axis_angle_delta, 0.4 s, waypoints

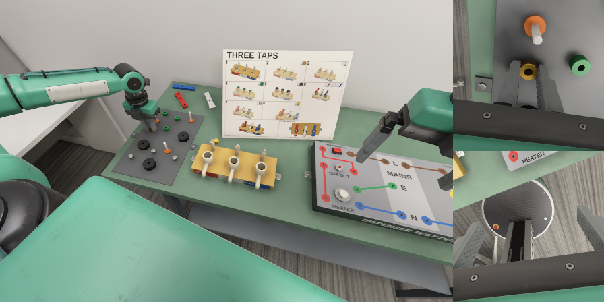R 395 -154 288, 0 0 -100, 0 -100 0, 110. L 472 527 18, 0 0 -100, 18 -98 0, 19. Base. Head 25 52. Camera 122 33 546, 55 26 -79, 43 -90 0

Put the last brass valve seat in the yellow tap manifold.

right position: 0.0 0.0 0.0; rotation: 0.68 -0.73 0.07 0.1
left position: -2.6 -14.4 6.4; rotation: -0.22 0.97 0.05 0.4; gripper: 1.7
base: 0.0 0.0 0.0
